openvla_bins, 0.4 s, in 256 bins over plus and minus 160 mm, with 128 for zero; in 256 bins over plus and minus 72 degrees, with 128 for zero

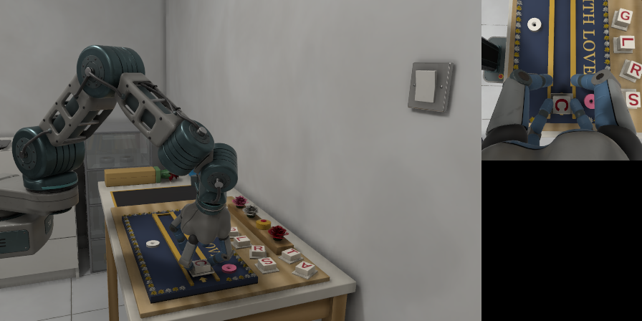R -97 207 914, -22 74 63, 88 43 -20, 52, tips 0 -35 157, 36 0 157, 0 36 157, -36 0 158. Camera 484, 3 -97 -22

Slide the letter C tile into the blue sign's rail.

128 125 127 129 129 125 60 128 128 128 128 128 128 128 128 128 129 128 128
